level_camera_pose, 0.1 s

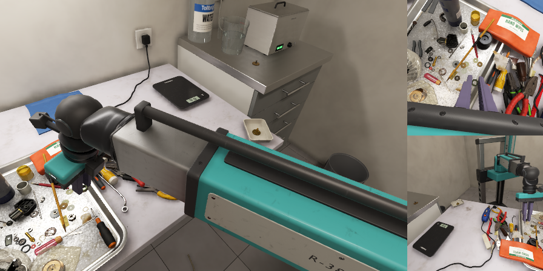R -257 511 343, -29 95 14, 44 0 90, 15. Camera 588, 6 68 73, 100 -9 0
R436628336471595514544500590015

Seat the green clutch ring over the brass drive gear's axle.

R446624343472595516551500586000
